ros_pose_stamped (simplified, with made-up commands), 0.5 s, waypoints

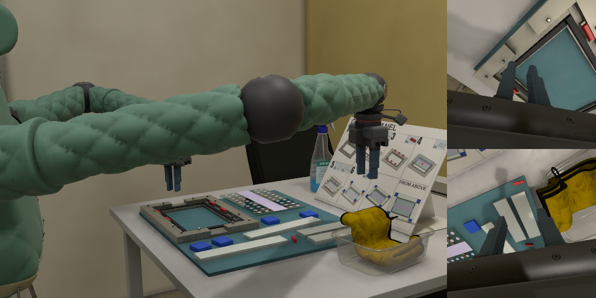R 975 -134 175, 0 0 -100, -3 -100 0, 46. L 558 273 85, 0 -1 -100, 67 -74 0, 18. Camera 234 -1225 476, 31 94 -18, 95 -32 -3
right_pose: {position: {x: 0.9754, y: -0.1341, z: 0.1753}, orientation: {x: 1.000, y: -0.015, z: -0.002, w: 0.001}}
right_gripper: {position: 0.0460}
left_pose: {position: {x: 0.5582, y: 0.2728, z: 0.0850}, orientation: {x: 0.934, y: 0.358, z: -0.002, w: 0.003}}
left_gripper: {position: 0.0181}

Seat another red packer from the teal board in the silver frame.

right_pose: {position: {x: 1.0065, y: -0.1261, z: 0.0774}, orientation: {x: 1.000, y: -0.015, z: 0.002, w: 0.002}}
left_pose: {position: {x: 0.6111, y: 0.3206, z: 0.0901}, orientation: {x: 0.789, y: 0.615, z: 0.001, w: 0.001}}
